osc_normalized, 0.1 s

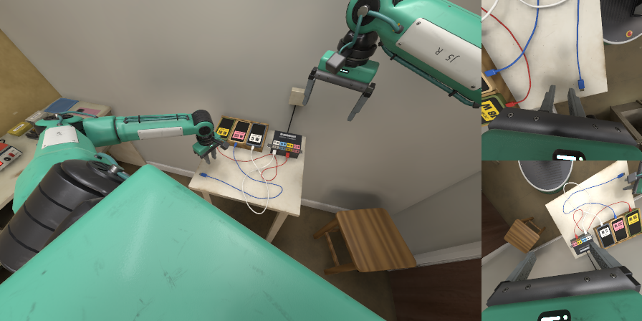R 574 67 1211, 0 0 -100, 0 100 0, 110. L 441 415 876, 1 0 -100, -99 14 -1, 26. Camera 117 43 1509, 50 33 -80, 55 -84 0

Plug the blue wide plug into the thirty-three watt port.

[0.000, 0.000, 0.000, 0.000, 0.000, 0.000, -1.00, -0.080, 0.014, -0.038, 0.004, -0.008, 0.144, 0.53]
